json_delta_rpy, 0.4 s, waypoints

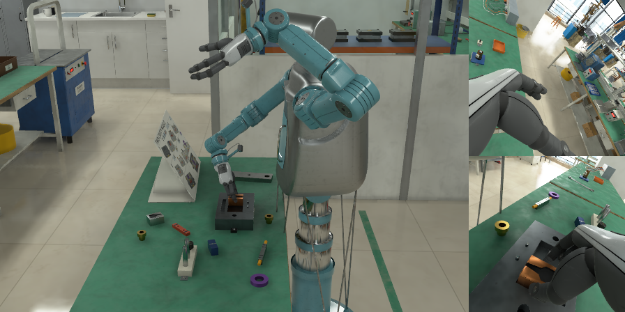R 306 -24 67, -34 -1 -94, 1 100 -1, 21, tips 15 22 124, 16 71 125, 6 45 63. L 367 461 699, 94 -20 -28, -10 -94 33, 96, tips 15 12 123, 21 -106 124, 4 -106 125. Base. Camera 197 1816 983, 6 -93 -38, -100 -6 -1

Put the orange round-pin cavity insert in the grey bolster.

{"right": {"position": {"x": -0.1, "y": -1.9, "z": -6.7}, "grip": 0.06, "thumb": {"thumb_x": 1.8, "thumb_y": 16.0, "thumb_z": -3.9}, "index": {"index_x": 2.0, "index_y": -16.6, "index_z": -4.1}, "middle": {"middle_x": 0.0, "middle_y": 0.0, "middle_z": -0.1}}, "left": {"position": {"x": -0.1, "y": -0.1, "z": 0.1}}}
